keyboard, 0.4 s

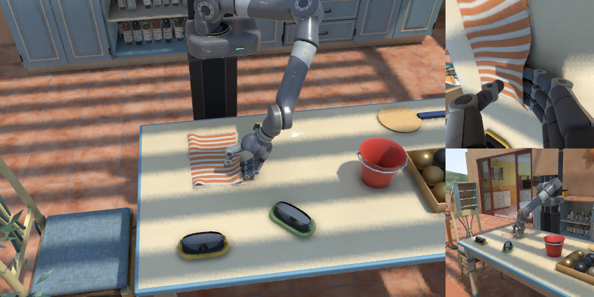R 35 1172 1167, -50 87 2, 87 50 -4, 34, tips 0 -45 176, 30 12 178, 0 12 178, -30 13 178. Camera 1203, -1 68 74, 100 2 0

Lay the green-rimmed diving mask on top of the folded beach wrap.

> d40 r11 s2 x1
